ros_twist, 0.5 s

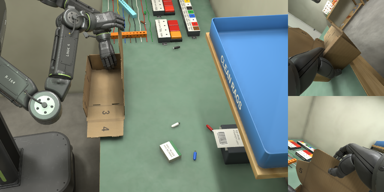R 531 -65 1148, 39 40 -83, 89 6 45, 34, tips 13 17 104, 18 64 105, 4 61 105, -10 60 102, -23 64 92. L 495 31 876, 17 -12 -98, 7 99 -11, 11, tips 12 -27 104, 17 -50 104, 4 -51 105, -10 -52 102, -23 -51 92. Base. Camera 454 -1079 1835, 13 68 -72, 98 -18 0

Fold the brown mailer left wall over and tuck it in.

right_twist: {linear: {x: -0.145, y: 0.044, z: -0.130}, angular: {x: -0.25, y: -0.20, z: 0.51}}
right_gripper: {position: 0.035}
right_thumb: {thumb_x: 0.000, thumb_y: 0.000, thumb_z: 0.000}
right_index: {index_x: 0.000, index_y: -0.002, index_z: 0.000}
right_middle: {middle_x: 0.000, middle_y: 0.002, middle_z: 0.000}
right_ring: {ring_x: 0.000, ring_y: 0.000, ring_z: 0.000}
right_little: {little_x: 0.000, little_y: 0.000, little_z: 0.000}
left_twist: {linear: {x: -0.001, y: 0.000, z: 0.001}, angular: {x: 0.00, y: 0.00, z: 0.00}}
left_gripper: {position: 0.000}
left_thumb: {thumb_x: 0.000, thumb_y: 0.000, thumb_z: 0.000}
left_index: {index_x: 0.000, index_y: 0.000, index_z: 0.000}
left_middle: {middle_x: 0.000, middle_y: 0.000, middle_z: 0.000}
left_ring: {ring_x: 0.000, ring_y: 0.000, ring_z: 0.000}
left_little: {little_x: 0.000, little_y: 0.000, little_z: 0.000}
cmd_vel: {linear: {x: 0.000, y: 0.000}, angular: {z: 0.000}}
